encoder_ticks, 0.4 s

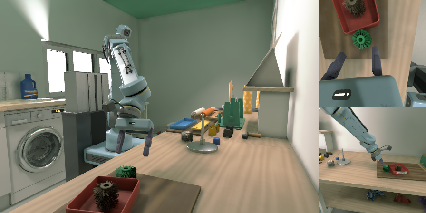R joints 55 25 14 106 -65 36 -109, 419 -442 911, 11 -57 -81, -98 -20 0, 68. Torso joints 386. Camera 748 -856 1091, -45 89 -12, 89 45 0
2672,2335,2203,3256,1304,2453,803,68,386

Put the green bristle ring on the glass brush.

2657,2414,2161,3221,1258,2403,866,58,386
